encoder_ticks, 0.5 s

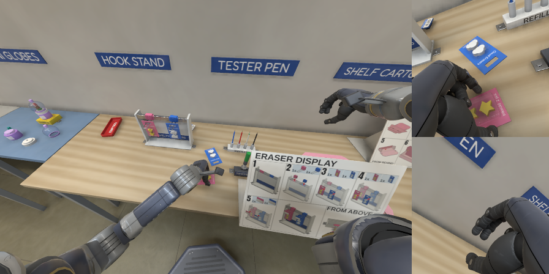R joints 97 89 -59 110 74 -68 28, 453 -442 320, 32 -7 -94, 91 -23 33, 27, tips 16 26 124, 23 67 126, 7 67 125, -10 40 66, -21 39 59. L joints 24 26 -75 108 5 -79 61, 425 -43 20, -2 -30 -95, -100 4 0, 35, tips 15 -12 124, 14 -81 126, 6 -43 74, -10 -40 66, -21 -39 60. Torso joints 554. Base. Camera 113 -8 597, 70 -6 -71, -8 -100 0
3148,3055,1371,3305,2887,1269,2368,27,16,26,124,23,67,126,7,67,125,-10,40,66,-21,39,59,2320,2346,1199,3273,2102,1151,2747,35,15,-12,124,14,-81,126,6,-43,74,-10,-40,66,-21,-39,60,554,0,0,2048

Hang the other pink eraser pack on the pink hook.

3148,3055,1371,3305,2887,1269,2368,26,16,25,124,23,67,126,7,68,125,-10,40,65,-22,39,59,2323,2339,1195,3267,2096,1160,2745,24,15,-17,124,15,-73,126,7,-43,74,-10,-40,66,-21,-39,60,554,0,0,2048
